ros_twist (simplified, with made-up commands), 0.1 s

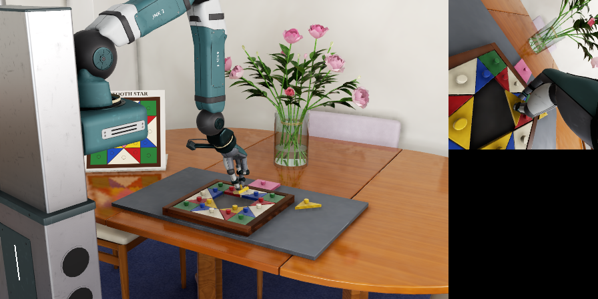R 514 -35 778, 2 -21 -98, 98 19 -2, 2, tips 15 35 124, 16 60 126, 7 44 65. Base. Camera -628 -1034 1338, 70 65 -29, 68 -73 -1

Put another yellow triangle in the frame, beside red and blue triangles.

twist: {linear: {x: 0.003, y: -0.029, z: -0.044}, angular: {x: -0.07, y: -0.01, z: 0.02}}
gripper: {position: 0.000}
thumb: {thumb_x: 0.000, thumb_y: 0.000, thumb_z: 0.000}
index: {index_x: 0.000, index_y: 0.000, index_z: 0.000}
middle: {middle_x: 0.000, middle_y: 0.000, middle_z: 0.000}
cmd_vel: {linear: {x: 0.000, y: 0.000}, angular: {z: 0.00}}
